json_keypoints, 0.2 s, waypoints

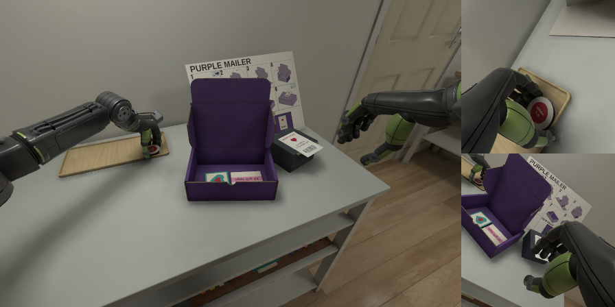R 457 -126 235, 15 20 -97, 77 59 24, 36, tips 15 21 125, 21 72 126, 4 72 125, -13 72 122, -28 75 109. L 628 410 21, -3 1 -100, -100 -8 3, 55, tips 15 -8 125, 21 -77 126, 4 -78 126, -13 -74 122, -27 -76 109. Base. Head 13 37. Camera 107 20 458, 77 18 -61, 22 -97 0
{"right": {"points": [438.7, -149.8, 351.1, 435.4, -142.1, 228.1, 478.8, -109.1, 241.9], "thumb": [14.8, 20.7, 124.6], "index": [21.2, 71.8, 125.8], "middle": [3.9, 72.1, 125.0], "ring": [-12.7, 72.4, 121.6], "little": [-27.7, 74.9, 108.9]}, "left": {"points": [631.5, 409.4, 140.8, 591.0, 407.5, 21.9, 665.3, 413.3, 19.8], "thumb": [15.4, -7.9, 124.8], "index": [21.1, -77.2, 125.5], "middle": [3.8, -77.7, 125.5], "ring": [-12.6, -74.2, 121.5], "little": [-27.0, -76.4, 109.5]}, "base": [0.0, 0.0, 0.000], "head": [0.225, 0.653]}

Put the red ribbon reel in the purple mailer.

{"right": {"points": [438.9, -149.8, 351.0, 435.5, -142.1, 228.0, 479.1, -109.1, 241.8], "thumb": [14.7, 20.8, 124.7], "middle": [3.9, 72.2, 125.0], "ring": [-12.8, 72.4, 121.6], "little": [-27.7, 74.5, 108.7]}, "left": {"points": [631.7, 409.4, 140.2, 597.6, 408.0, 21.1, 659.0, 412.7, 19.5], "thumb": [15.4, -19.2, 123.9], "index": [21.1, -73.2, 124.5], "middle": [3.8, -76.2, 124.5], "ring": [-12.6, -73.9, 121.5], "little": [-27.1, -75.0, 109.5]}, "head": [0.226, 0.654]}
